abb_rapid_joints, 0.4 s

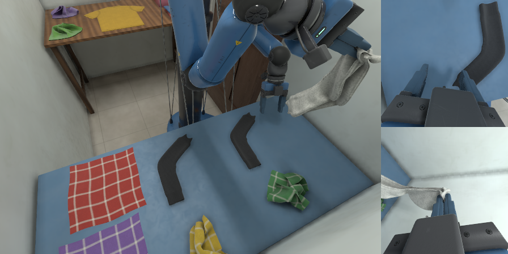R joints 11 20 133 60 -98 -114, 528 -110 1266, 54 77 -35, 20 28 94, 5. L joints -26 -20 116 0 -69 -10, 373 75 842, 39 -19 -90, -57 -82 -8, 68. Torso joints 739. Base. Camera 612 -556 1444, -48 37 -79, 58 81 2
T_ROB_R: MoveAbsJ [11.4,20.2,133.3,60.4,-98.2,-114.4], vmax, fine, tool0;
T_ROB_R: g_MoveTo 5.2;
T_ROB_L: MoveAbsJ [-25.6,-20.5,115.7,0.1,-69.3,-10.2], vmax, fine, tool0;
T_ROB_L: g_MoveTo 68.3;
Set_torso [739.3];
Set_base [0.0,0.0,0.0];

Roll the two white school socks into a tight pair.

T_ROB_R: MoveAbsJ [11.4,20.2,133.3,60.5,-98.1,-114.5], vmax, fine, tool0;
T_ROB_R: g_MoveTo 0.0;
T_ROB_L: MoveAbsJ [-29.6,-22.3,112.9,0.1,-51.5,-27.2], vmax, fine, tool0;
Set_base [0.1,0.0,0.0];
